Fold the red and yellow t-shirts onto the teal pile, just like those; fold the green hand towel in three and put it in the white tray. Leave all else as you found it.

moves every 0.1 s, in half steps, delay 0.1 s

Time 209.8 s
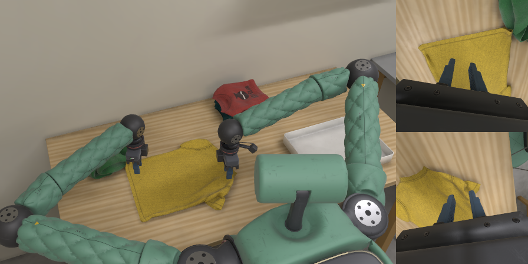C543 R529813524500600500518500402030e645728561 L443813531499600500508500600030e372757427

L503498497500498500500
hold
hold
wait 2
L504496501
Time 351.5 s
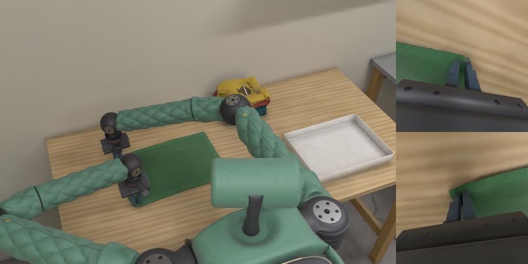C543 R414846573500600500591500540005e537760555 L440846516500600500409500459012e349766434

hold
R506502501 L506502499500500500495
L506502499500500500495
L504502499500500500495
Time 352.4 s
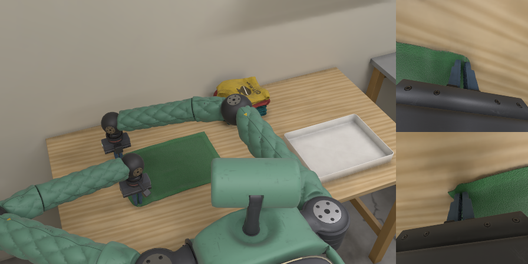C543 R415846573500600500591500540004e537760555 L440846516500600500409500459008e349766434

R504492501498500502500 L504490499498500502500
R506480501497500507500 L506478499497500507500
R509470502498500509500 L508470500498500509500
R513462501498500509500 L513464501496500509500
R517458502496500509500 L515460503496500509500
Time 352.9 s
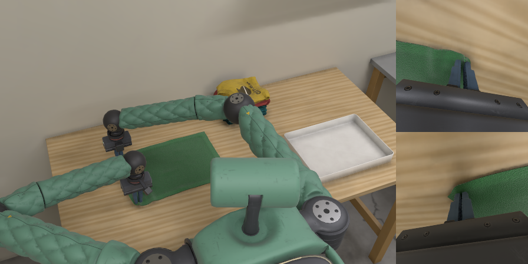C543 R416842573496600499591504541004e543759557 L441842517496600499409495459008e350763438

R520458508496500511500e523496509 L520458508496502511500
R525460511496500511500 L525458511496502511500
R532458514496502511500 L532460514494500511500e527472558
R538460516494502511500 L536460517494500511500
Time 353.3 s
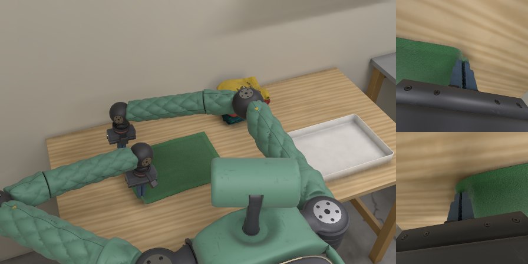C543 R420834575488599496591512540003e552755560 L445834519488599496409487460004e355757448

R543460519495500513500 L543462519495500513500
R550466522495500513500 L550466522495500513490
R555470525495500513500e560512513 L554470523495500513500
R557478526495500513500e562514511 L557476524495502513500
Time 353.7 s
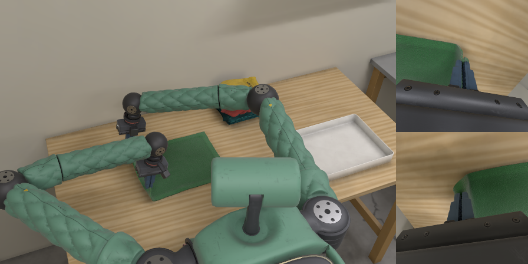C543 R431826581478597492589524539003e567755563 L456826524478597491411476461004e364752463

R559482528495500513500 L559482526495502513500e561484581
R561490528495500513500 L559490528495500513500
R564494529493500514500 L561496528495500515500
R561508526493500514500 L559508526495500515500
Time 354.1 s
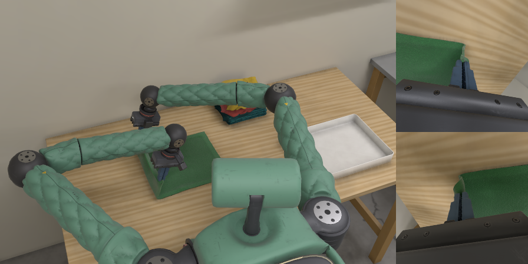C543 R442824586469595489587532538003e584758565 L467824529469594488413467462004e377748479

R555512527495502513500 L557512524495500513500e573486572
R550516522495500513500 L552518521494502511500e578468567
R545520519495500513500 L545522519497502513500e573480560
R540528516494500511500 L536528515497500513500e560508550
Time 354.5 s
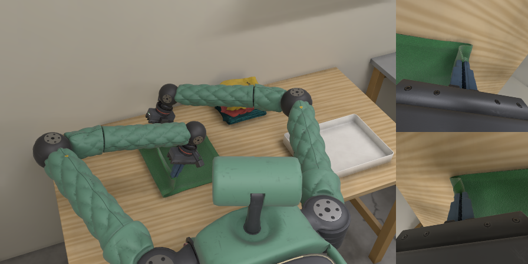C543 R453828591460590485583543536003e598765565 L478827535460590485417457464004e392743493

R532528514496500511500 L532530514496500511500e561498546
R524534509496500511500 L525532511496500509500e564482541
R518532508496502511500 L518532508496500511500e557492537
R513530505496502509500 L513528503496500509500e537514527
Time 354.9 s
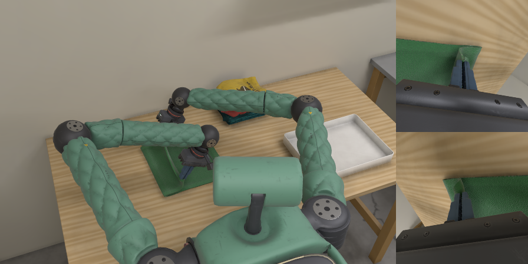C543 R460835595453586482579551534003e606773564 L485834538452586482421449466004e405740501

R507528503498500509500 L508530500498500509500
R504528499498500509500 L504528499497502507500
R502522500497500507500 L502524500497502507500
R502512498 L500512500499500504500
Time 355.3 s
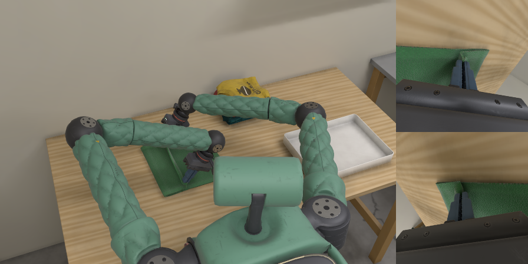C543 R462841596447583480576556533003e609780563 L486841539447583480424444468004e410744505

R500502498500500502500
hold
hold
hold
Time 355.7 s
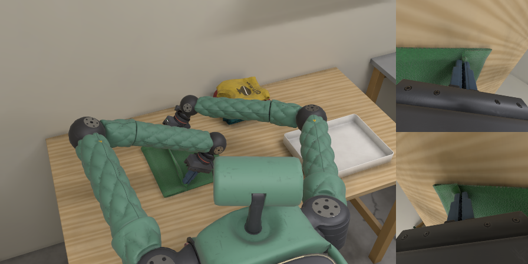C543 R462843596446582480575557533003e610780563 L486842539446582480425443467004e410744505

L499498496
R497498497
R495498495
hold
hold
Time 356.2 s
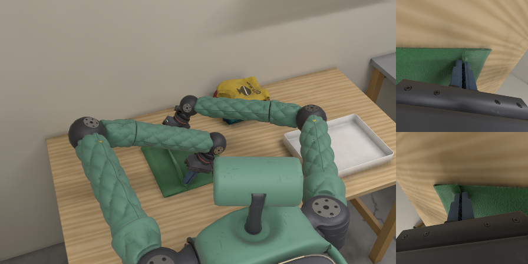C543 R461843595446582480575558533003e609780563 L486842539446582480425442467004e410744505

R498496498
hold
R498496498500500500525 L500498498500500500524
R500496498 L500496498
R500494498 L502494498
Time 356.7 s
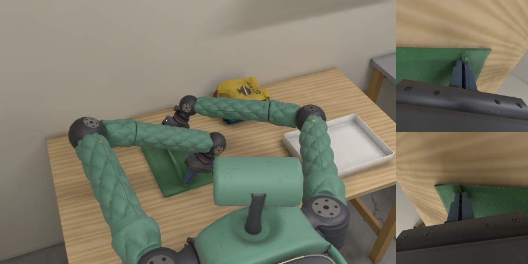C543 R461842596446582480575558532007e609780563 L486842539446582480425442468024e410744505

R504492499 L503490497
R506490501 L506490499
R511490502e494498501 L511490502
R515490503e498500500 L515492505
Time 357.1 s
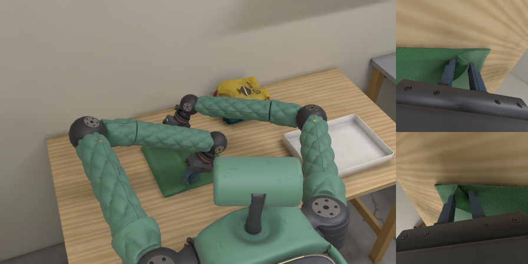C543 R463841596446582480575558532028e610779563 L488841539446582480425442468028e412743506

R520492506 L520494506
R524496507 L524496507
R526494507 L524494509
R528490508 L527492510e534500517
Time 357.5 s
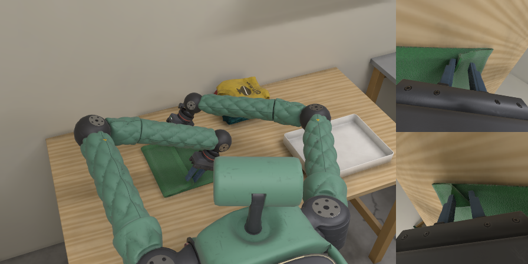C543 R468841598446582480575558532028e614779562 L493840541446582480425442468028e416744508

R531486510 L531486510e547476518
R531484510 L530484508e549466516
R519488504 L519488504e529484510
R504494499 Le511502506
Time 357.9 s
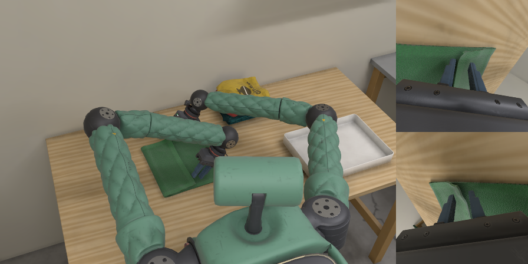C543 R474838600446582480575558532028e619778561 L499838543446582480425442468028e423737510

hold
hold
hold
hold
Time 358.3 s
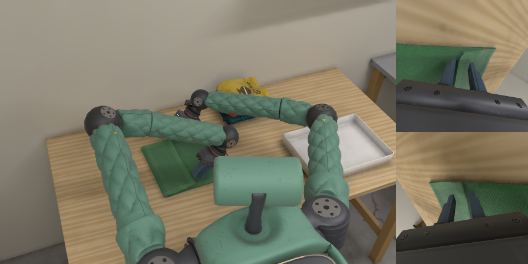C543 R473839600446582480575558532028e619778561 L498838543446582480425442468028e424737510

R502494498 L499496496
R502496498
hold
L498498498
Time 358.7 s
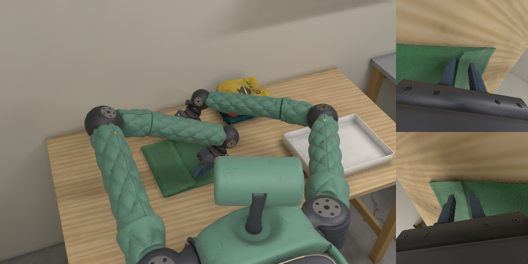C543 R474838600446582480575558532028e619778561 L498838543446582480425442468028e423737510

hold
R500496498
R506490499501500496500 L508492500501500496500
R517482502504500491500 L517484504504500491500
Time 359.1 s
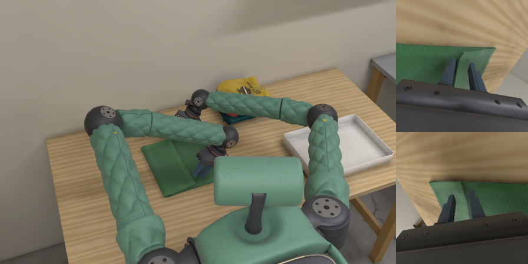C543 R474838600447582480576557533028e619778561 L499838543447582480424443467028e423737510

R530472508507500484500 L531474510507500484500
R544468513509500477500e491458506 L542468513509500477500
R551468518510500473500e489446506 L551472516510500473500
R553476517512500471500e489454505 L551480516510500471500e487522499
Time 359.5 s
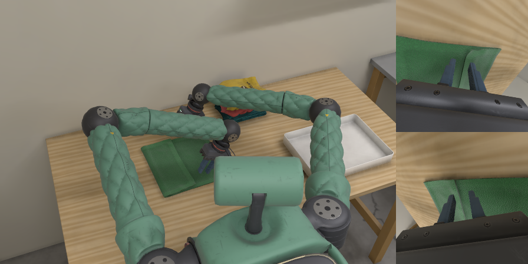C543 R483833603459590485583543536028e621767562 L507832546460590485417457464028e421737509

R553486517512500469500e486466503 L551488516510500471500e485524499
R553492517510500471500e484470503 L549492516510500471500e488528501
R553498517510500471500 L551500516512500471500e488536501
R551496518512500471500 L550500514512500471500
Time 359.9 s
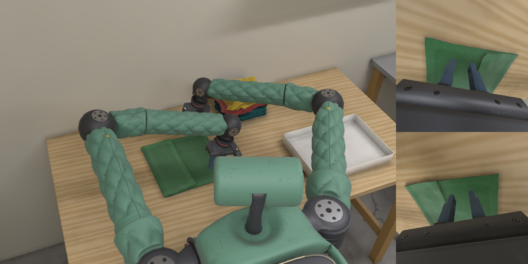C543 R494831607479598492590522538028e621759562 L518831550479598492410478462028e418741508

R544500513510500471500 L544502513510500473500
R535506511509500476500 L535506511509500476500
R526512509506500482500 L526512507506500480500
R520514506505500487500 L519514504505500487500
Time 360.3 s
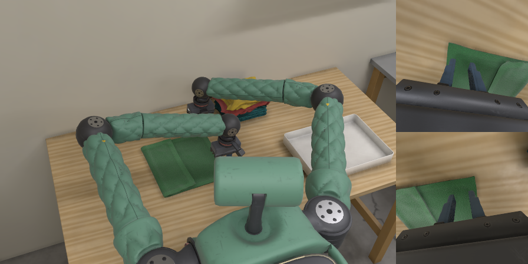C543 R502833610496600499592504539028e619755562 L526833553497600498408496461028e415748508

R511510502504500491500 L512510499505500493500
L506502499
hold
hold
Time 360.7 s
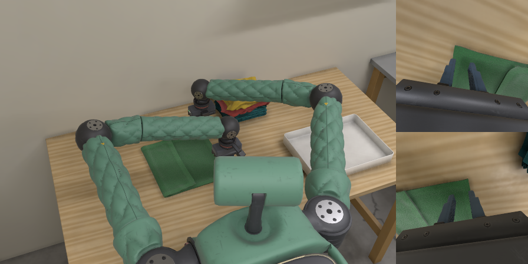C543 R504835611500600500592499539028e618754562 L528835553500600500408500461028e414749508

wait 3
R497498497 L497498497
hold
R497498497
hold
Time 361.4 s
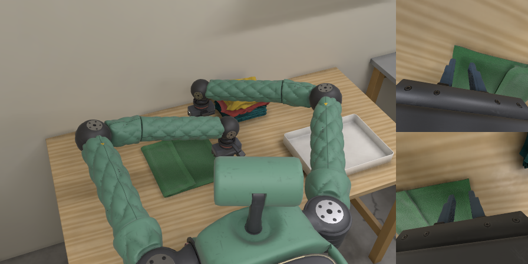C543 R503835611500600500592499539028e618755562 L528835553500600500408500461028e414750508

hold
R500504498 L500504498
R500512498 L500512498
R500520498e486516503 L500522498
R500526498500502500500e486518503 L502528498
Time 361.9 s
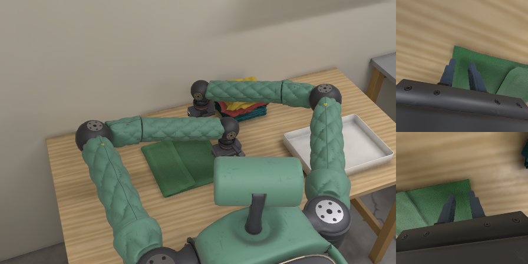C543 R503837611500600500592500539028e618756562 L528837553500600500408500461028e414751508

R502530498e486522503 L501530496500500498500
R502530498 L501530496e510524506
R500520498 L500522498500500500500e510518506
R500508498 L500508498
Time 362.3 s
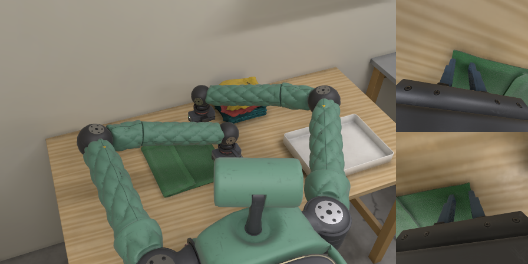C543 R504844611500600500593500538028e617758563 L528844553500600500408500461028e415754509

R501506496 L499504496
hold
hold
hold
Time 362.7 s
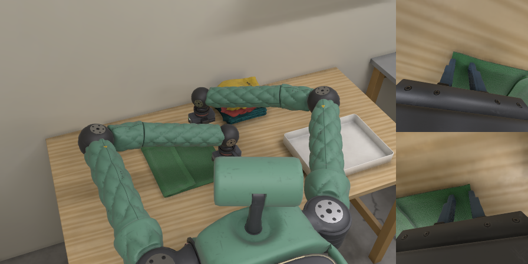C543 R504845611500600500593500538028e617758563 L528845553500600500408500461028e415755509

L500498498
R500500498 L500500498
R500502498 L500502498
R498504498 L500504498
R498504498 L499504496
L497504497
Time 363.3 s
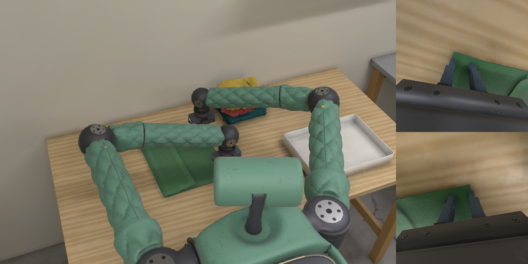C543 R504846611500600500592500538028e617759563 L528846553500600500408500461028e415756509

hold
R500504498
hold
R500502498
hold
R500502498500500500500
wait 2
R499502496500500500490 L497504497500500500490
R497502497500500500490 L495502497500500500490
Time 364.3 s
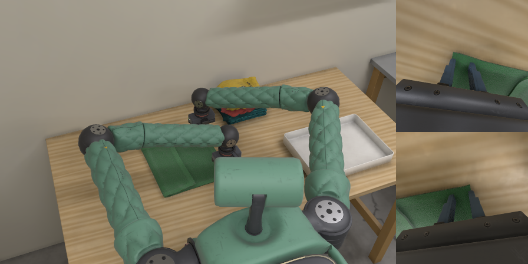C543 R504846611500600500592500538028e617759563 L528846553500600500408500461028e415756509

R495502495500500500490 L495502495500500500490
R493502495500500500490 L495504495500500500491
R495502495500500500490 L493502495500500500491
R495502495500500500492 L493504495500500500494
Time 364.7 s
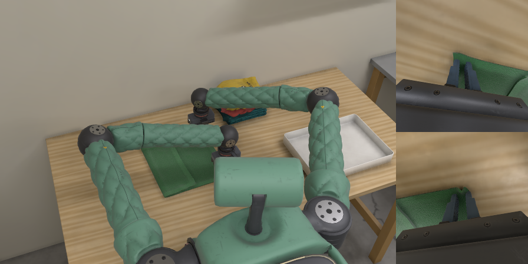C543 R503846611500600500592500538012e616759563 L527846553500600500408500461011e414756509

R495502495500500500494 L493504495500500500495
R493502495500500500495 L495502495
R493502495 L493502495
R493502495 L492504493
